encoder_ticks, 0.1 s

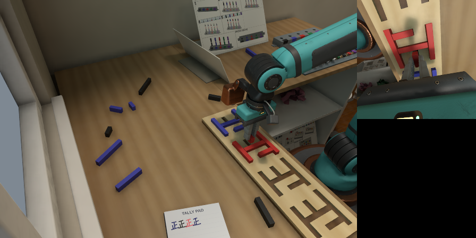R joints -56 -10 120 0 69 77, 325 396 59, 0 0 -100, 36 93 0, 13. Base. Camera 92 987 644, 51 -56 -66, -74 -67 -1
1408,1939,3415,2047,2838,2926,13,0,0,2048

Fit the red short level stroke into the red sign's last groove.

1408,1943,3426,2048,2823,2926,0,0,0,2048
